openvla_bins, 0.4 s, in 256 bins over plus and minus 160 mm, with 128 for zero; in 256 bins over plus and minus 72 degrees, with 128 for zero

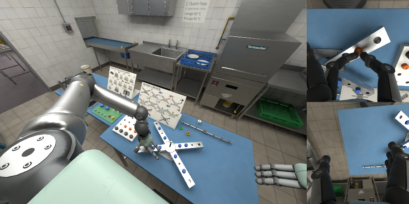R 452 291 346, 0 73 69, -86 -34 37, 126, tips 0 -75 145, 23 74 147, 0 74 147, -23 74 147. L -44 303 688, 7 75 66, -82 -33 46, 3, tips 0 14 143, 23 -101 131, 0 -6 143, -23 -97 134. Base. Head 30 43. Camera 785, 0 -73 -69

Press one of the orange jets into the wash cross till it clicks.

128 128 128 128 128 128 255 128 128 128 128 128 128 128 128 128 128 128 128 128 131 129 128 128 128 0 128 125 127 128 133 132 128 132 127 128 133 133 128 128 128 128 128
